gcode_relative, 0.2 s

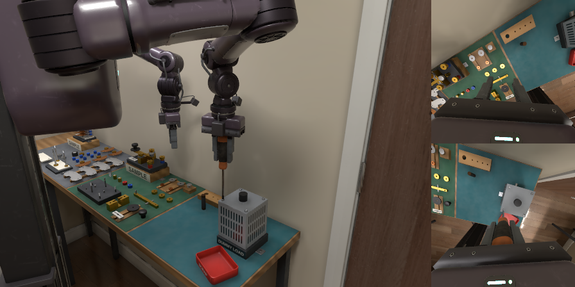R 400 46 295, 0 0 -100, 74 -67 0, 29. L 316 341 246, 0 0 -100, -9 -100 0, 44. Base. Camera 116 -721 647, 30 88 -36, 94 -33 -1

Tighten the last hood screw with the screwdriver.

T1 G91 G1 X0.3 Y-0.7 Z0.0 A0.1 B0.0 C-22.4 S0.3
